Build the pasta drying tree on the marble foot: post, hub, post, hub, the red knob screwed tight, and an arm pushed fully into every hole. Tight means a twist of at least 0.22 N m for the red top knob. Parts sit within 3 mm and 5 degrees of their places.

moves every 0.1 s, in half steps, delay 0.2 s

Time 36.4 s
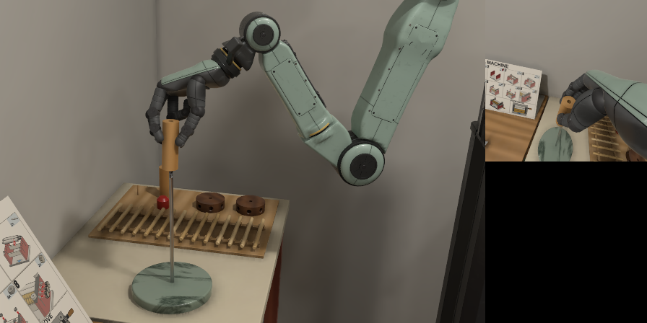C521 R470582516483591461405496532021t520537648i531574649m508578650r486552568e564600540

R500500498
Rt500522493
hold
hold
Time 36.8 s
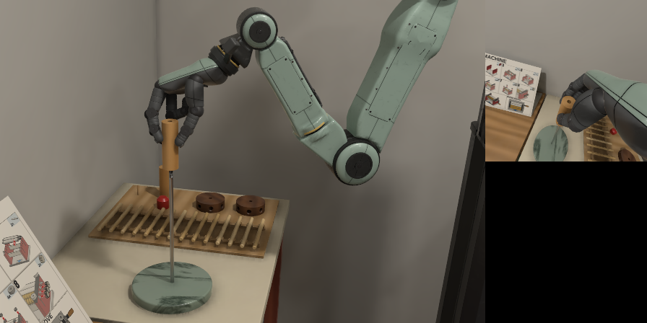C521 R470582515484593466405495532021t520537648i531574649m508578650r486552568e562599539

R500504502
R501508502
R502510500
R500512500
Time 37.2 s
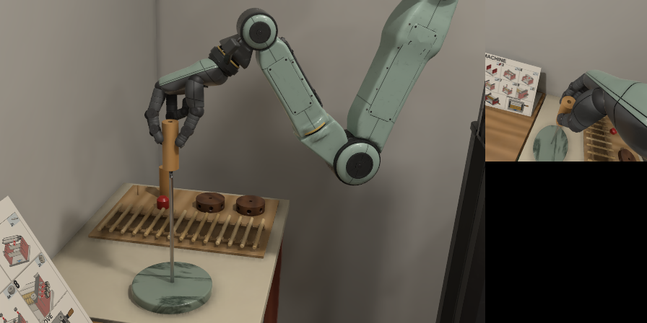C521 R470583516484593466405496532021t520537648i531574649m508578650r486552568e563599539

R500512500
R500512500
R500506500500502500500
hold
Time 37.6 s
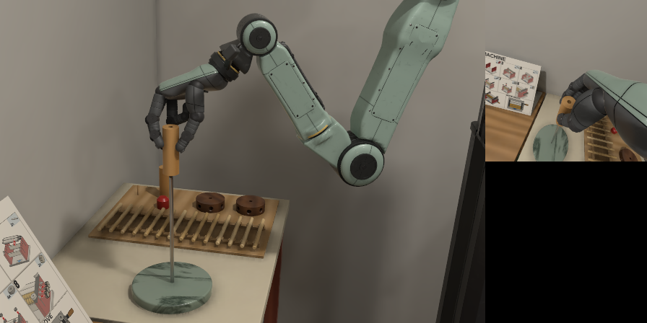C521 R470586516484593466405496532021t520537648i531574649m508578650r486552568e564600539

hold
hold
R500522500
R500544500
R502560500
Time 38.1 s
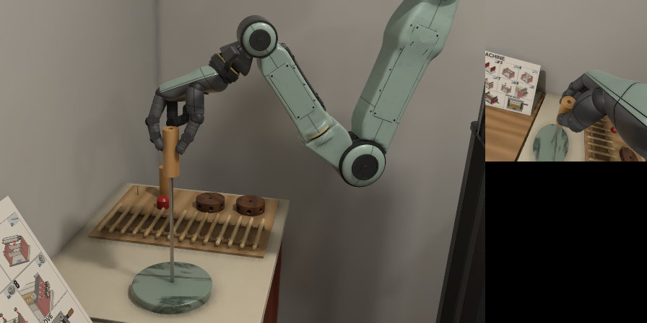C521 R470586516484593466406495533021t520537648i531574649m508578650r486552568e567600539

R502566500
R502570500i498492497m499485493
R500570500
R500570500
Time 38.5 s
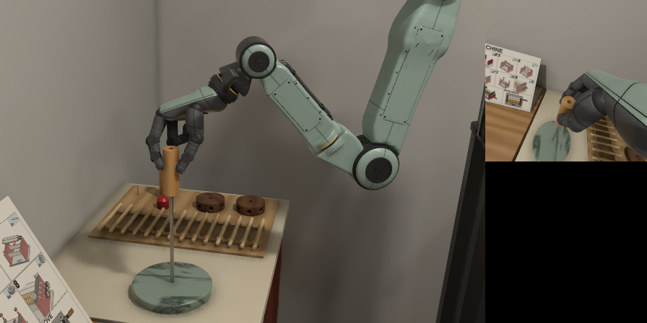C521 R470600516484593466406496533021t520537648i531574649m508578650r486552568e577603541

R501568502
R501568502
R502570500
R502570500
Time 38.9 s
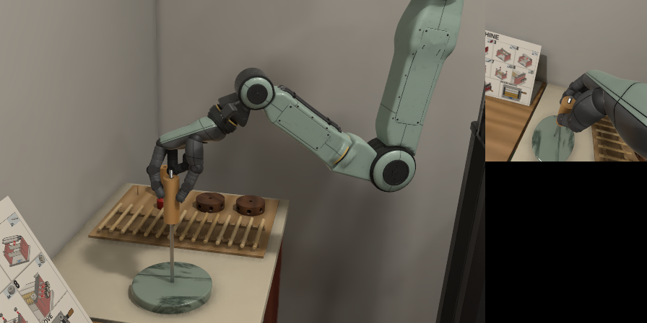C521 R470614516484593466405496532021t520536648i530574649m508577649r486552568e583604542

R500568502
R501568502
R502568500
R502566500
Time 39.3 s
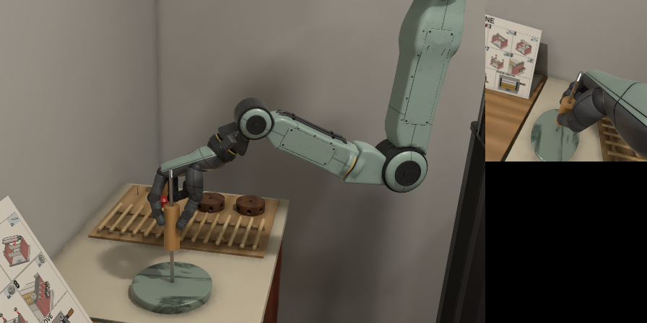C521 R470631516484593466405496532021t520536648i530574649m508577649r486552568e591604544

R502560500
R501544502
R501528502
R500520500t499522493
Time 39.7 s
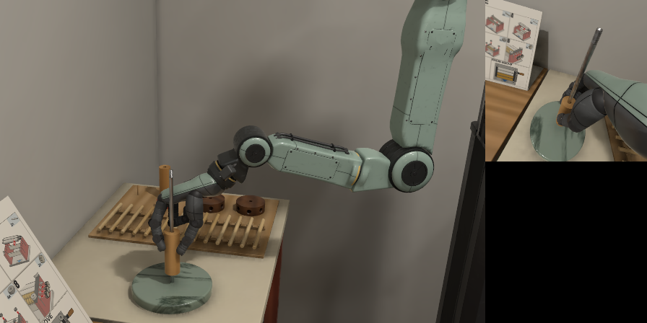C521 R470644516484593466405496532021t520537648i530575649m508578649r486552568e593605544

R500514500
R500506502
hold
hold
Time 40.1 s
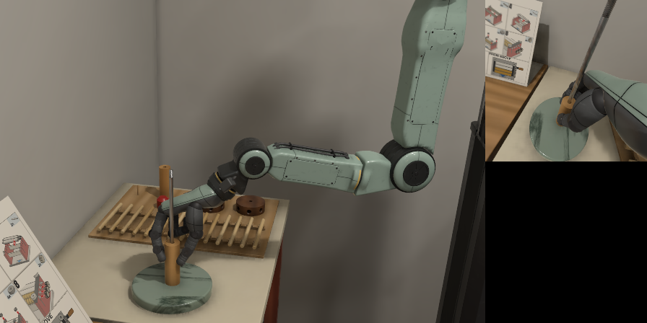C521 R470648516484593466406495532021t520536648i530575649m508577649r486552568e593605544

Rt499511497i500496499m500492497
Rt501500500i500500501m500499500
Rt500499500i500501500m500501500
R502504500
Rt499500500i500501500m500501500
R500500500t499499500i500501500m500501500
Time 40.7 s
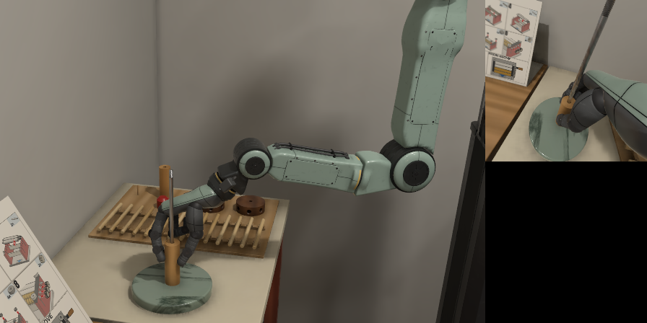C521 R470648516484593466406496533025t520534649i531576649m508579650r486552568e593605544

Rt499495500i499505500m500505500r500500501
Rt499490500i500511500m500509500r500498505
Rt500490500i500511500m500509500r501497508
Rt500494500m500504500r501497508
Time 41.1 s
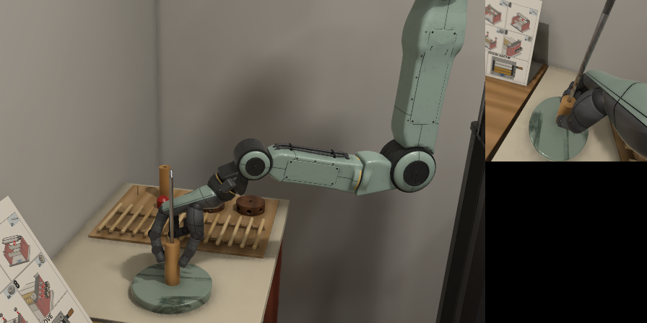C521 R470649516484593466406496533036t519529649i530582649m508585650r486551570e594605544

Rr500499506
hold
Rr500500502
hold
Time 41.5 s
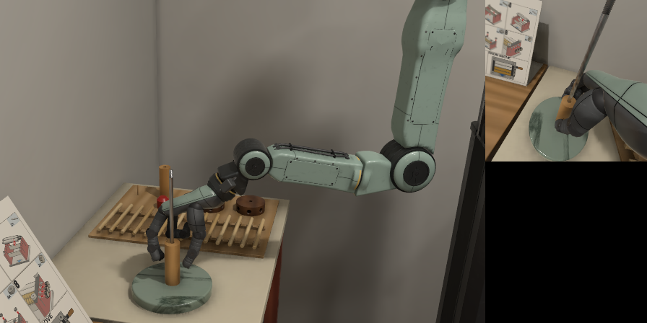C521 R470648516484593466406496533047t519523649i530589649m508589650r486548578e593605544

Ri500500501
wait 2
R504480509t500497500i500503500m501504500
R508462525500498500500t500493500i500507500m501507500
R509466556498494500500t500490500i500510500m500510500
R510482587499488498500t500489500i500510500m500511500
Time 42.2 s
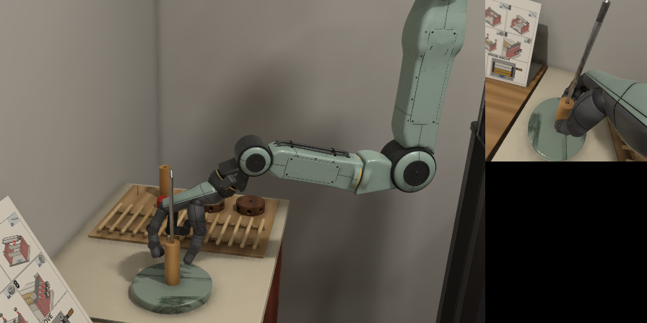C521 R471644518484593466405495532054t519520649i530593650m508593650r487548579e594605544

R508492603500486498500t500489500i500510500m500511500
R508498605500486500500t500489500i500510500m500511500
R508502603500484498500t500489500i500511500m500510500
R506502602500484498500t500492500m500508500
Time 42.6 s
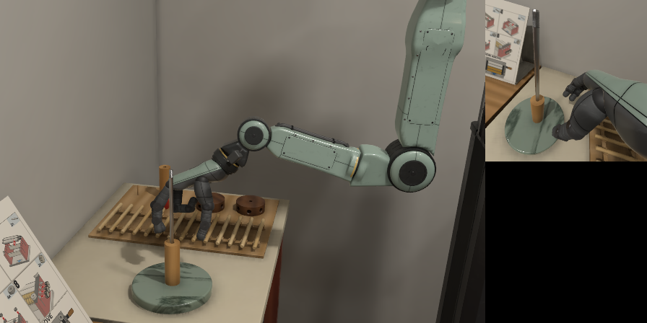C521 R473642539488592464403496523082t519506649i530607650m508607650r487548579e594605544

R506504604500482498500m500504500
R509508607500480498500
R509508609500480498500
R509510609500478498500
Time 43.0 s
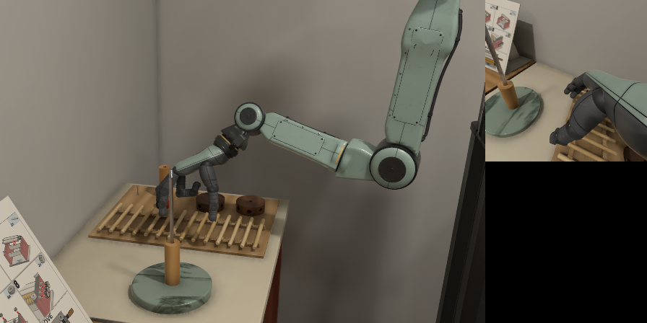C521 R475643562494592462400497509097t519498649i530614650m508614650r487548579e586604549

R511512608501476496500
R514512606501476496500
R516514607500476498500
R518516605500476498500
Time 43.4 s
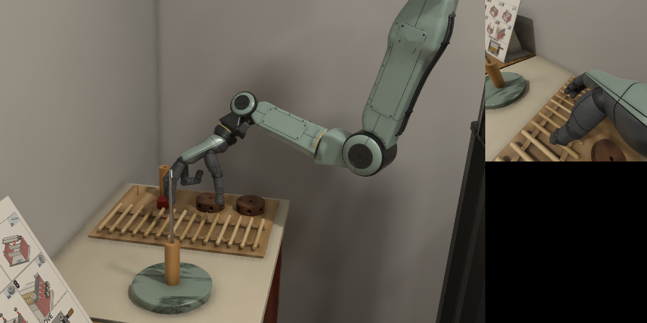C521 R478645585502592461400499491097t519498649i530614650m508614650r487548579e573601562

R519518601500476498500
R520520595502478499500
R518520578502482499500
R515520559502486499500
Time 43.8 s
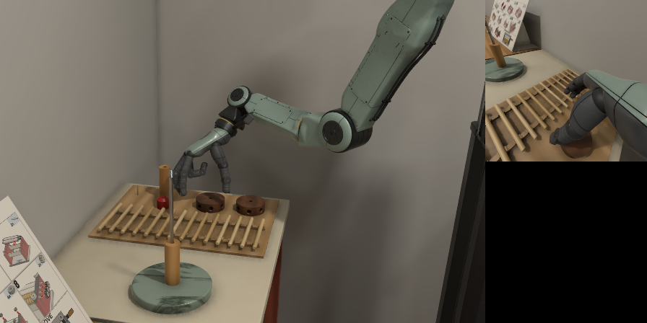C521 R482649605509592461403499475097t519498649i530614650m508614650r487548579e565595575

R508514535502490499500
R503506513
hold
hold
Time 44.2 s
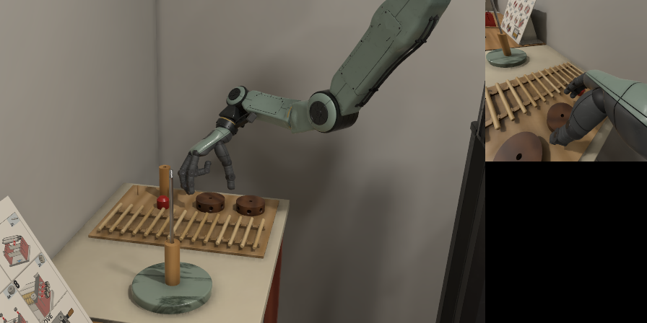C521 R485653617513592463406500466097t519498649i530614650m508614650r487548579e558587588

R500502500
R500520500
R499536498
R499540498
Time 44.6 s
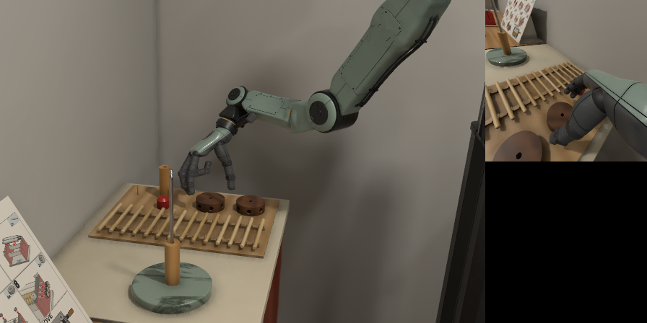C521 R485655617513592464406500466097t519498649i530614650m508614650r487548579e558587588

R500536500
R500520500
hold
R500500500
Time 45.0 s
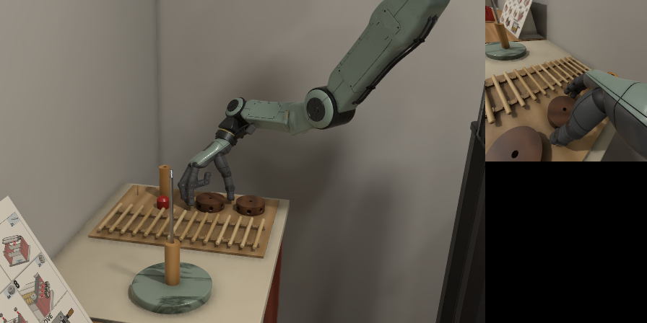C521 R485662616514592463406500466097t519498649i530614650m508614650r487548579e557586589

hold
Rt501501500m500498500
Rt501504500i500497500m500495500
Rt500504500
Rt500504500m500495500
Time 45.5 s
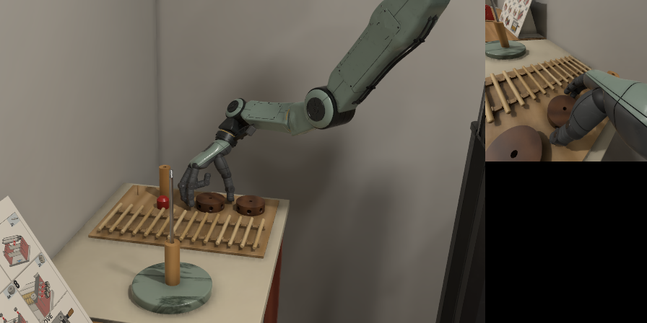C521 R485662616513592464406500466094t520500649i530613650m508612650r487548579e557586589

Rt500504500i500497500m500495500
Rt500504500m500495500
Rt500504500i500497500m500495500
Rt500504500i500497500m500495500
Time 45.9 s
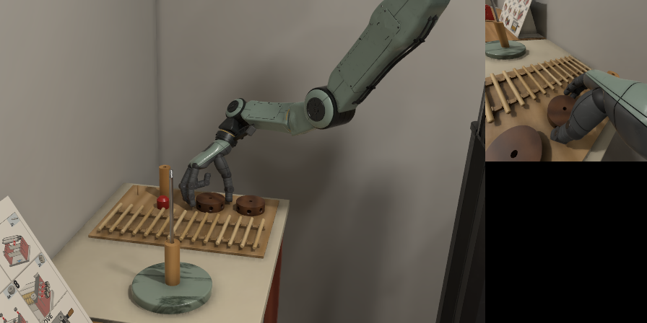C521 R485662616513592464406500466084t520505649i530609650m508606650r487548579e557586589

Rt500504500m500495500
Rt500504500i500497500m500499500
Rt500499500i500497500
hold
Ri500497500
Ri500497500
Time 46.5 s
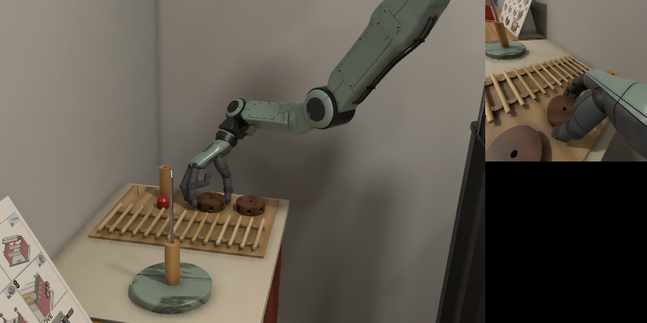C521 R485662616513592464406500466077t520507649i530603650m508603650r487548579e557586589

R500496500i500497500
R500484500i500497500
R500472500t500506500i500500499m500497499
R500466500t501515500i500496500m500493499r500501497
R500468498t501523499i500492500m500490499r500500496
R500482498t501523497i499487499m500487498
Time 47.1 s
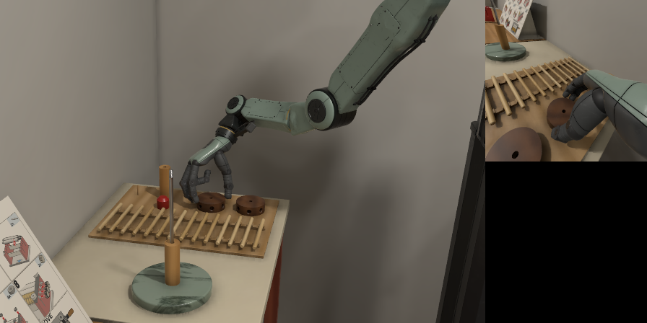C521 R484658616513592464406500466072t520509649i530601650m508601650r487548579e558587588

Rt501519496i499486498m500487498r500500497
Rt499493501i501501500m500501501r500500504
Rt498491502i501502501m500503502
Rt499495502i501499501m500499502
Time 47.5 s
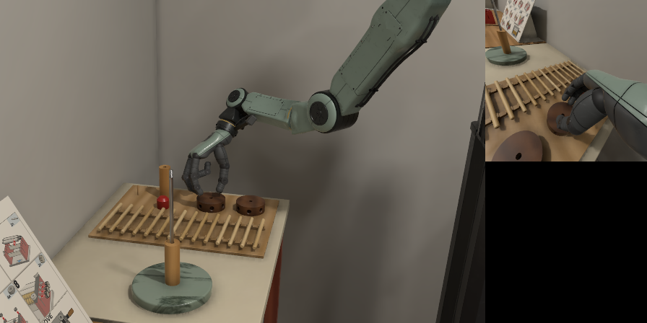C521 R485655616513592464406500466031t521536646i530586649m508585648r487549575e558588587

hold
Rt500504500i500495500m500495500
Rt500504500i500495500m500495500
Rt500504500i500495500m500495500
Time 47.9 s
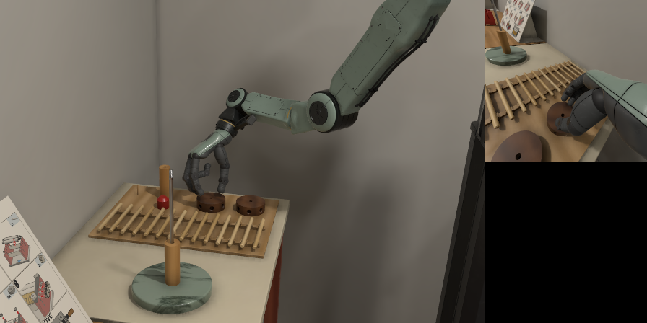C521 R485655616513592464406500466039t520528648i531586650m508586650r487548580e558588587

Rt500503500i500495500m500495500
Rt500503500i500495500m500495500
Rt500503500i500495500m500495500
Rt500503500i500495500m500495500
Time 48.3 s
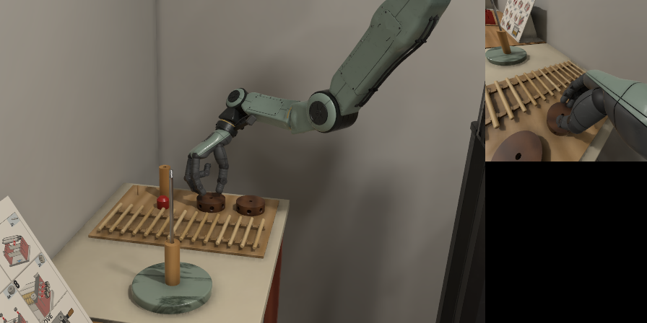C521 R485655616513592464406500466029t520532648i531581650m508580650r487548580e558587587

Rt500504500i500495500m500495500
Ri500495500m500495500
Rt499504500i500495500m500495500
Rt499504500i500495500m500495500
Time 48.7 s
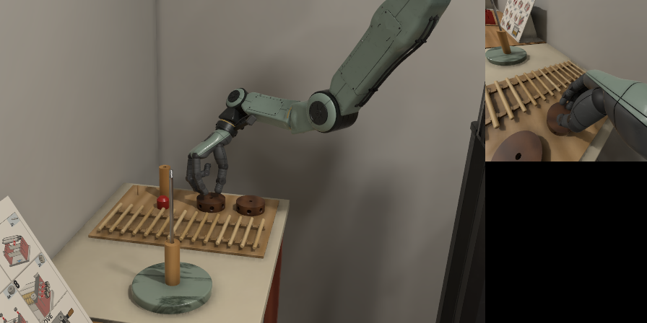C521 R485655616513592464406500466017t520537648i531573650m508573650r487548580e558587587

Rt500504500i500494500m500495500
Rt500504500i500494500m500494500
Rt500504500i500494500m500495500
Rt500504500
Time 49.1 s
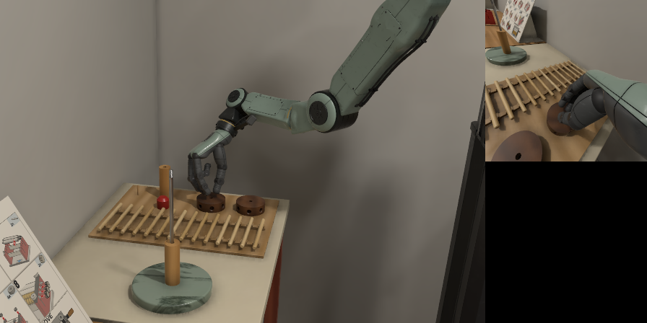C521 R485655616513592464406500466006t520541649i531567650m508566650r487548580e558587587

Rt500498500i500507500m500507500
Rt500494500i500513501m500512500
Rt500490500i500513500m500513500
Rt500489500i500511499m500512500
